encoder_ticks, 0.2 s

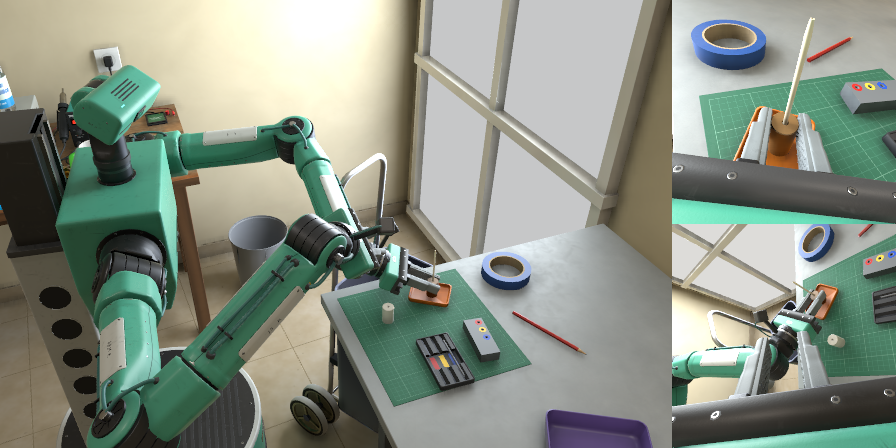R joints -29 97 60 113 121 -59 -149, 529 -363 277, 60 59 -54, 23 -78 -58, 26. L joints 96 -6 -107 80 -154 62 97, 704 -230 36, 88 -30 -38, -33 -94 0, 24. Torso joints 419. Camera 292 -1234 960, 15 80 -58, 98 -20 -2
1714,3150,2735,3336,3420,1376,358,26,3144,1979,836,2964,296,2749,3146,24,419

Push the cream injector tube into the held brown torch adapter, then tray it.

1714,3150,2734,3336,3420,1376,358,26,3142,1981,836,2967,289,2750,3152,42,419
